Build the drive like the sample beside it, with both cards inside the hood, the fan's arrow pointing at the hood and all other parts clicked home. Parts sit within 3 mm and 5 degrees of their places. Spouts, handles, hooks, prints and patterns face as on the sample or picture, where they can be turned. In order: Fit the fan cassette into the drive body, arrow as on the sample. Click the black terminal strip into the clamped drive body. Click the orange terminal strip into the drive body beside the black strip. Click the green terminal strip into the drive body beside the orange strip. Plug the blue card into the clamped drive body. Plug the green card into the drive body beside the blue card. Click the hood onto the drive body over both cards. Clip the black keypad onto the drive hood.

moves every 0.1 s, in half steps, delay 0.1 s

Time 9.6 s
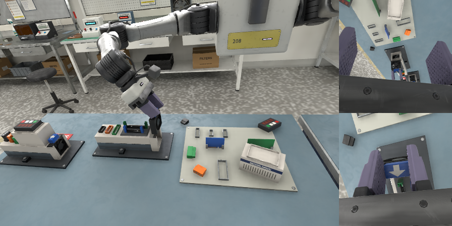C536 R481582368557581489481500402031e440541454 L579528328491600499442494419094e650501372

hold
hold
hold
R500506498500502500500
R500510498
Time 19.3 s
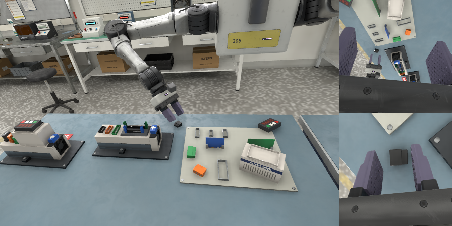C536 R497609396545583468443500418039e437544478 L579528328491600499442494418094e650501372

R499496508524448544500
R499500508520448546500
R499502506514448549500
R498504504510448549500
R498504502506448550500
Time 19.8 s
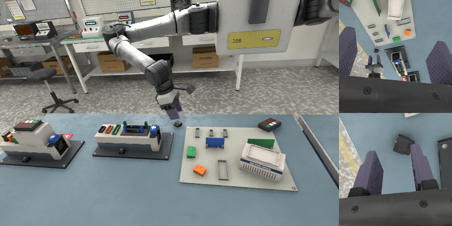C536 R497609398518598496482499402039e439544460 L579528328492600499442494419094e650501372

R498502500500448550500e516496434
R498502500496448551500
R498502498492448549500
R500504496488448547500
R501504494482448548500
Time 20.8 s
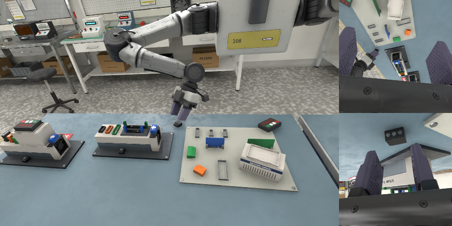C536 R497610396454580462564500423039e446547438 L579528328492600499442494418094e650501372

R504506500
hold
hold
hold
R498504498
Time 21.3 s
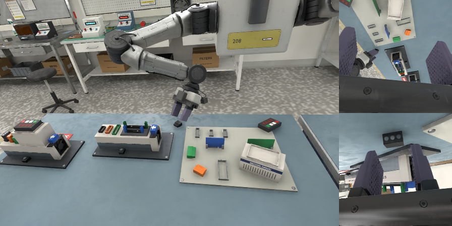C536 R498611396453577456568500427039e446548438 L579528328491600499442494419094e650501372

R496508496
R494516497
R493522495500502500500
R496520496
R498512496500500500473
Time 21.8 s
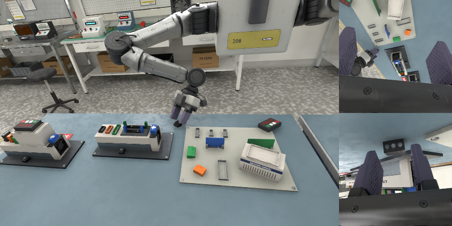C536 R497615395453577457567500426039e446549438 L579528328491600499442494419094e650501372

R498506498
hold
R500502500
hold
hold
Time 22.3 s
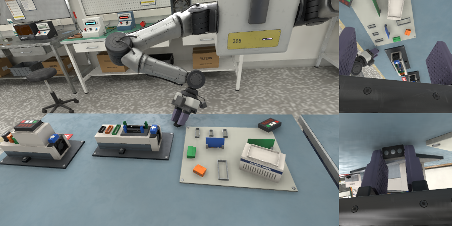C536 R497616395453577457568500426023e446550438 L579528328491600499442494419094e650501372

R500500500
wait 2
R500486500
R496470498502502498500
R480450496509508491500
R459438494517514482500
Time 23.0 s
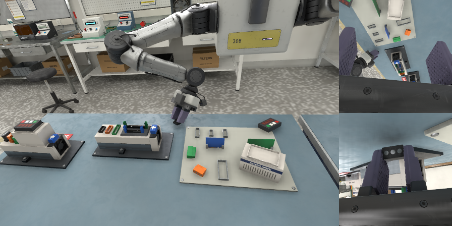C536 R495611394454579460566500425023e445546441 L579528328492600499442494418094e650501372

R439436489522522472500
R427444488527526465500
R420454485528528459500
R420462483526530455500
R420468483524532454500
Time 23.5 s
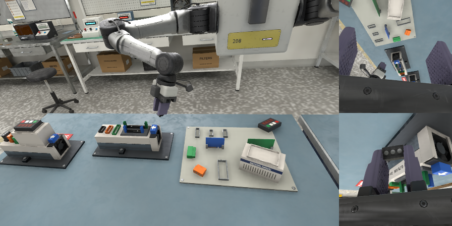C536 R477597391476596488547501412023e438537460 L579528328491600499442494419094e650501372

R420472483522532452500
R420476483518530450500
R420480481515530448500
R420484479513532449500
R422486477511532449500e503498484
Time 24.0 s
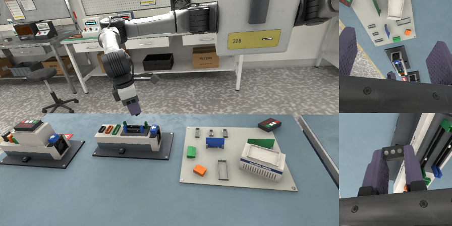C536 R456591386520598504521500402023e438537465 L579528328491600499442494418094e650501372

R422488477509530447500e506500475
R419492475505530447500e505508465
R417500475501532448500e506516455
R419502475499532448500
R430512476498528454500
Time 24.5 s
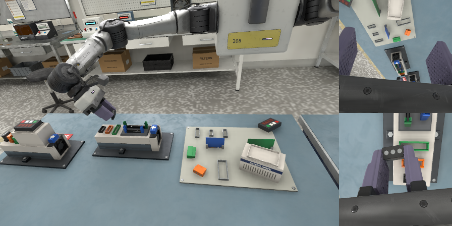C536 R434590380566574494491500400023e439540455 L579528328491600499442494418094e650501372

R444522479497522464500
R467526487496512478500
R484526495499506490500
hold
R498506500
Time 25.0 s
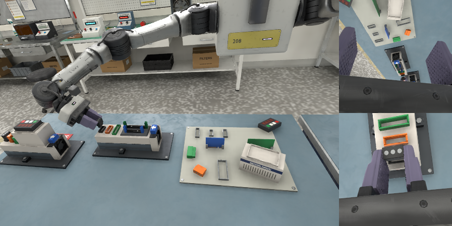C536 R427595377576564487483500401023e443547445 L579528328492600499442494419094e650501372

hold
hold
R502504500500500498500
R502510500498500496500
R500516500498500496500
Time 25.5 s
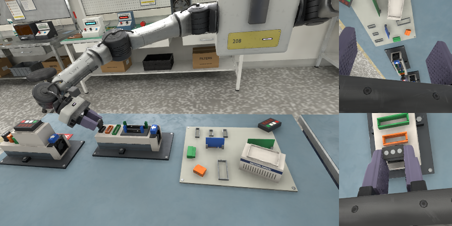C536 R427596377576563487483500401023e444547444 L579528328491600499442494419094e650501372

R500520500
R500524498
R500526500
R502524500
R502528500
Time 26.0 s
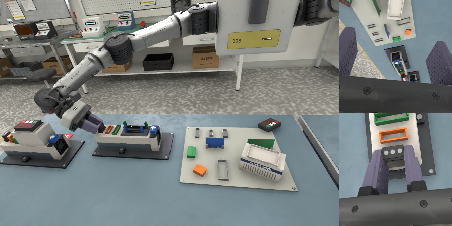C536 R427599377578561486484499401023e445550442 L579528328491600499442494419094e650501372

hold
R502524500
R502512500
R502500500
R502498500
hold
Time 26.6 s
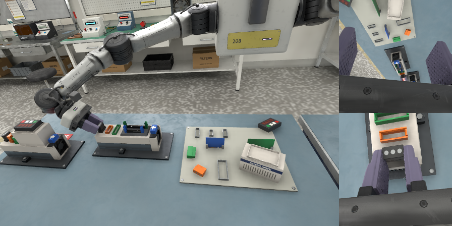C536 R427599377577563487484499401023e444550443 L579528328491600499442494418094e650501372

R502498498500500498500
hold
hold
R502498500500500498512
hold
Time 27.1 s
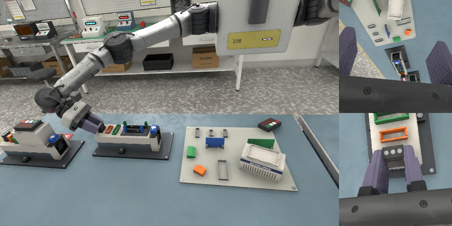C536 R427599377576564487484500401023e444549442 L579528328491600499442494419094e650501372

hold
R500498500
hold
hold
hold
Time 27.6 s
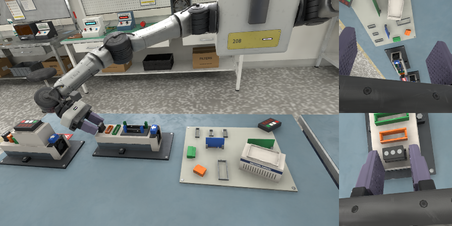C536 R427599377577563487484500401035e444549442 L579528328491600499442494419094e650501372

R494486501
R488472501500500500511
R482452502500502500500
R482444500500504502500
R499446490501514510500
R522460478506528520500
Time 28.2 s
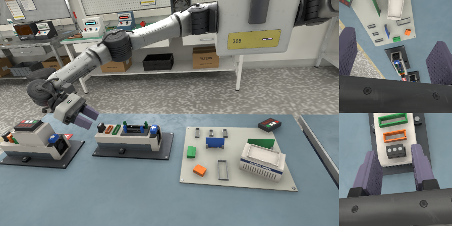C536 R424588377574565484479500402046e443544445 L579528328491600499442494418094e650501372

R545478470510540527500
R559494463513548533500
R568504456517554535500e489470551 Le500500500
R572510455519556534500
R574514457523556532500
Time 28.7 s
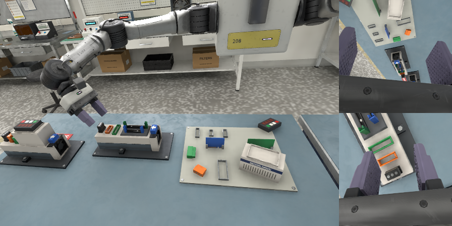C536 R439586367543585470441501419046e439536460 L579528328491600499442494418094e650501372

R575520459527556530500
R575522459528556526500
R575524459532556523500
R575524463536556519500
R577526463536556517500e545474396
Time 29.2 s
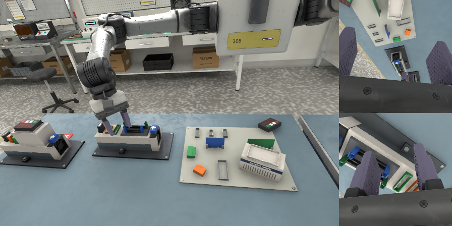C536 R458591357509598483410501457046e443531444 L579528328492600499442494418094e650501372

R579528465537556513500e555478393
R581528465539556511500e566486388
R583530466541556504500
R583528466540556500500
R585530466540554496500
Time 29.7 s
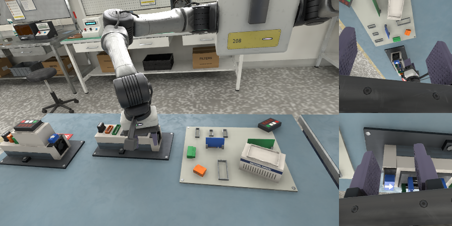C536 R477598349501599512400501500046e460529417 L579528328492600499442494418094e650501372

R587530466538554495500
R589532464537554491500
R589532464537552487500
R583532466533548485500
R574528469525542486500
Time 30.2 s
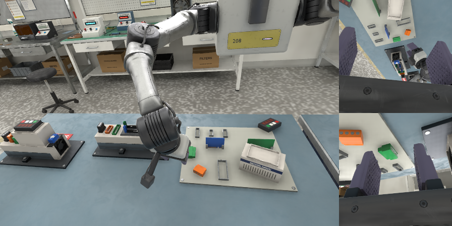C536 R499606339521589541411500546046e483543397 L579528328492600499442494419094e650501372

R552522477517530488500
R533516485509518493500
R515510493504508496500
hold
R498500500500500500500
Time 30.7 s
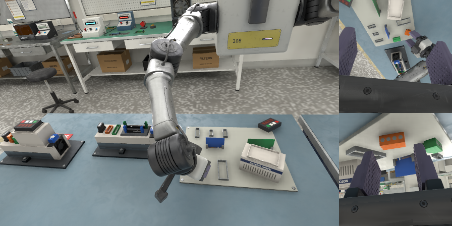C536 R510610335536582545422500563046e492550393 L579528328492600499442494419094e650501372

R498500500
hold
R500504500
R500506500
R502514502
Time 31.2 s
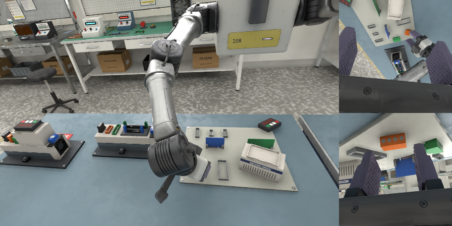C536 R509611335536582545422500563046e493550393 L579528328491600499442494419094e650501372

R502520504
R502520504500498502500
R502514502500498502474
R502508502
hold
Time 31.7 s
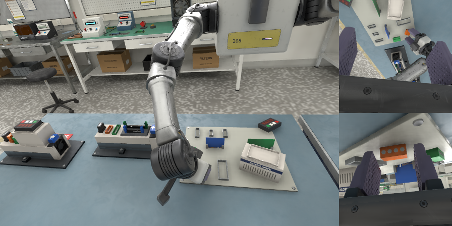C536 R510615336535582545422499562046e493552393 L579528328491600499442494418094e650501372

hold
hold
hold
hold
hold
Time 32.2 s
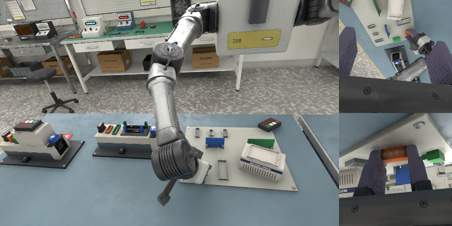C536 R510615336535582545422499562031e493552393 L579528328491600499442494419094e650501372

hold
R498486500498500500500
R492472503496496502500
R469454513487480509500
R446446523477464514500
R428446530469454517500
R423454535465448515500e415422558
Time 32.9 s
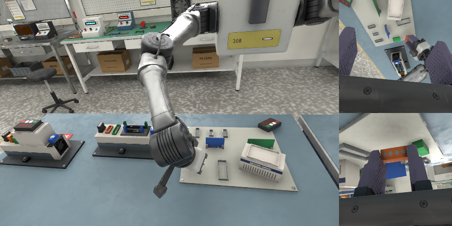C536 R503605339521589540412500548031e479539400 L579528328491600499442494418094e650501372

R425462535463446513500
R425466533461446510500
R425470533460446506500
R425470533460446502500
R429472532460446498500
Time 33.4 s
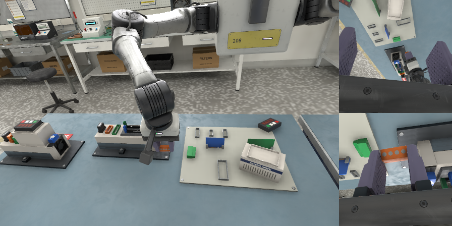C536 R481595348499600507400499497031e458527420 L579528328491600499442494419094e650500372

R431474532461446493500
R431478532461446489500
R433478532463446485500
R433480534462446481500
R435482536464444477500
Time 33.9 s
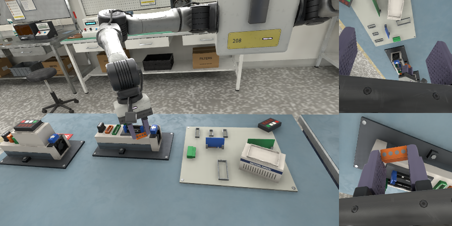C536 R465590356511597478411500455031e442531448 L579528328491600499442494419094e650500372

R435486536467444473500
R435486536469444471500
R437490538473444468500
R437494542475444466500
R437500542479444464500
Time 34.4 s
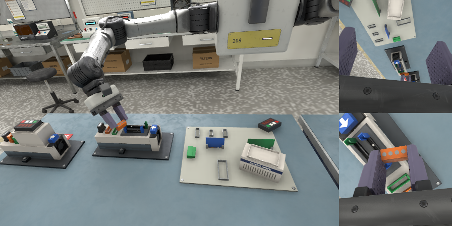C536 R449586366549581467443501418031e438538461 L579528328491600499442494418094e650500372

R439508542483446463500
R447520537487452467500
R458532530492462473500
R476536520494476482500
R493530509497488492500
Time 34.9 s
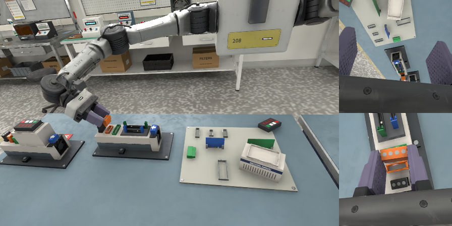C536 R435591376579559484480500402031e442546449 L579528328492600499442494419094e650500372

R500518504
hold
hold
hold
R498504498
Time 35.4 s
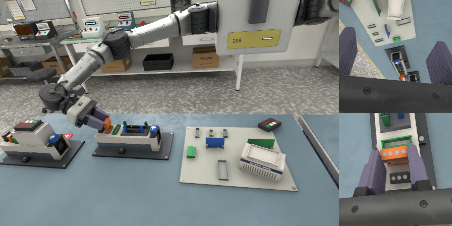C536 R434594376581557486483500402031e442547448 L579528328491600499442494419094e650500372

R498508496502500498500
R498514496
R500518498
R500524500
R500526500e503506492
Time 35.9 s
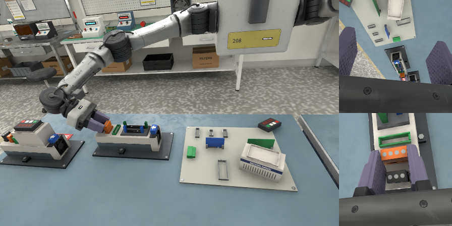C536 R434597376581556486483501401031e443549445 L579528328491600499442494419094e650500372

R500524500e503502494
R500526498
hold
R500524500
R500512500
